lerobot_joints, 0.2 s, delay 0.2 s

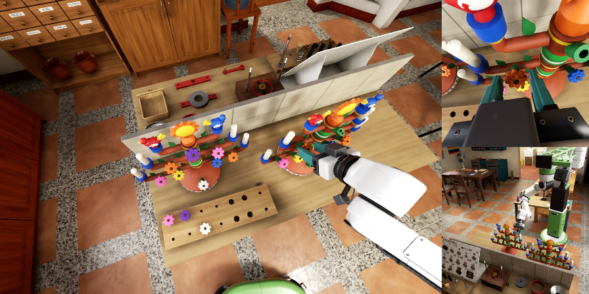R joints 109 60 -139 134 6 -46 42, 698 -98 211, 69 16 -71, 23 -97 1, 46. Torso joints 598. Base. Head -6 65. Camera 502 189 717, 42 -4 -91, -10 -99 0
{"j1.pos": 109.4, "j2.pos": 59.7, "j3.pos": -139.3, "j4.pos": 134.4, "j5.pos": 5.6, "j6.pos": -46.4, "j7.pos": 42.4, "grip.pos": 49, "t1.pos": 598.5, "forward.pos": 0.0, "left.pos": 0.0, "turn_left.pos": 0.0, "pan.pos": -5.8, "tilt.pos": 65.2}

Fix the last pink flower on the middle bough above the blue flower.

{"j1.pos": 103.3, "j2.pos": 67.4, "j3.pos": -137.4, "j4.pos": 140.0, "j5.pos": 14.8, "j6.pos": -52.4, "j7.pos": 42.5, "grip.pos": 49, "t1.pos": 598.5, "forward.pos": 0.0, "left.pos": 0.1, "turn_left.pos": 0.0, "pan.pos": -5.7, "tilt.pos": 65.2}
